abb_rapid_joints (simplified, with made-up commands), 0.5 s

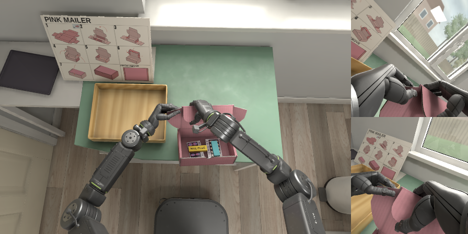R joints 43 17 -54 97 28 -66 59, 552 47 947, -2 42 -91, 99 12 4, 35, tips 13 4 105, 17 52 104, 4 51 102, -11 53 101, -24 59 92. L joints 21 39 -40 91 137 -14 -5, 560 97 955, 14 -99 -6, -99 -14 5, 0, tips 15 -34 104, 17 -44 106, 3 -41 103, -11 -35 100, -23 -42 91. Torso joints 777. Base. Camera 277 93 1829, 28 1 -96, 3 -100 0
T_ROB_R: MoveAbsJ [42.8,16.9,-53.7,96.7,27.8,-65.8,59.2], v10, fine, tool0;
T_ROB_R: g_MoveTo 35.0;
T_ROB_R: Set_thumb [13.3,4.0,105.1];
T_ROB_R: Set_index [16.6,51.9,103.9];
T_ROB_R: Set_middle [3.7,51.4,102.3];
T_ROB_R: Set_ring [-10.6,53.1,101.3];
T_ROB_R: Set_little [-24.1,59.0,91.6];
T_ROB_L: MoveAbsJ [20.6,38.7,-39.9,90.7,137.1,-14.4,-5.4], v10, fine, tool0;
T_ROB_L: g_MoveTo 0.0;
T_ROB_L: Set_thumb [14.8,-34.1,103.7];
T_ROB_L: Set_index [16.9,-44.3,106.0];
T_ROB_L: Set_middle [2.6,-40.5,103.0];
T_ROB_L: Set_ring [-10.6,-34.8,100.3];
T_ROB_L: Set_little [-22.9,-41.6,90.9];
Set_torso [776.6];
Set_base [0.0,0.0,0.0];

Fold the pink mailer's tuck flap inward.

T_ROB_R: MoveAbsJ [43.1,16.7,-53.5,96.0,27.9,-65.6,59.2], v10, fine, tool0;
T_ROB_R: g_MoveTo 19.4;
T_ROB_R: Set_thumb [14.4,38.0,100.1];
T_ROB_R: Set_index [16.5,38.7,99.2];
T_ROB_R: Set_middle [3.7,50.2,102.4];
T_ROB_R: Set_ring [-10.6,50.3,100.4];
T_ROB_R: Set_little [-22.1,55.0,91.6];
T_ROB_L: MoveAbsJ [20.4,38.9,-40.0,90.9,137.1,-14.4,-5.4], v10, fine, tool0;
T_ROB_L: Set_thumb [15.2,-70.7,79.8];
T_ROB_L: Set_index [15.0,-13.6,86.5];
T_ROB_L: Set_middle [3.5,-36.7,101.1];
T_ROB_L: Set_ring [-8.5,-31.7,98.3];
T_ROB_L: Set_little [-22.7,-42.1,90.9];
Set_base [0.0,-0.2,0.0];
